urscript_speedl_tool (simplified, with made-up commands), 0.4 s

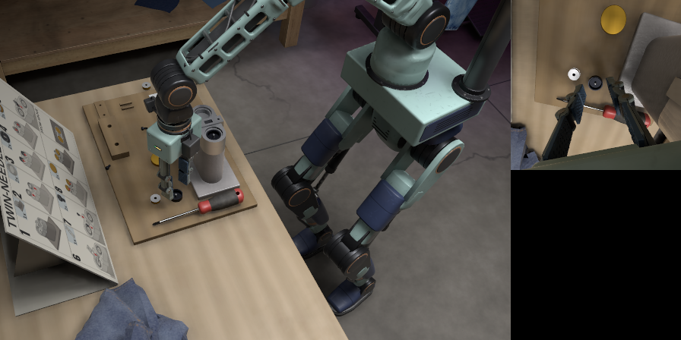R -75 989 769, 0 100 0, 59 0 81, 41. Camera 1851, 7 77 64, 100 -9 0

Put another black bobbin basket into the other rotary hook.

speedl(in_tool([0.003, -0.001, 0.013, 0.00, 0.00, 0.00]), a=5)
rq_move(179)
